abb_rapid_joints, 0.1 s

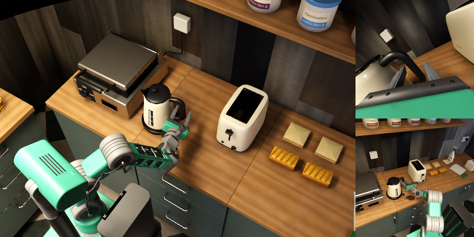R joints 119 9 44 94 -53 -30 -23, -4 -616 1030, 26 -95 -17, -92 -20 -33, 56. Torso joints 534. Camera -593 321 2510, 32 -49 -81, -85 -53 -2
MoveAbsJ [118.8,9.1,44.3,94.2,-53.0,-30.5,-23.3], vmax, fine, tool0;
g_MoveTo 55.6;
Set_torso [533.6];

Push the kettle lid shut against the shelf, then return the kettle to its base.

MoveAbsJ [123.8,3.8,46.5,99.7,-58.2,-28.3,-28.4], vmax, fine, tool0;
